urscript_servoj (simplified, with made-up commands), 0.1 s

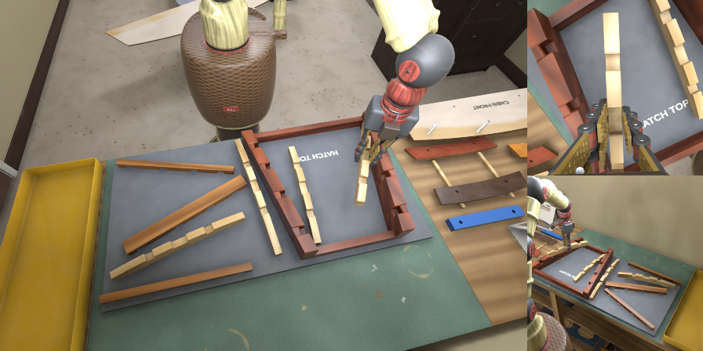R joints -35 28 20 79 0 53 51, 571 377 134, -1 0 -100, -29 -96 0, 17. Torso joints 245. Base. Camera 942 99 684, -51 2 -86, 4 100 1
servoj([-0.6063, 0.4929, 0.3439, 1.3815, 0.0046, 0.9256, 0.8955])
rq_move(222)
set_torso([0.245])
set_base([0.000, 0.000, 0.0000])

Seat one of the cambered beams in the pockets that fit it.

servoj([-0.5794, 0.5174, 0.3338, 1.3493, 0.0014, 0.9328, 1.0362])
rq_move(239)
set_base([0.000, 0.000, -0.0001])
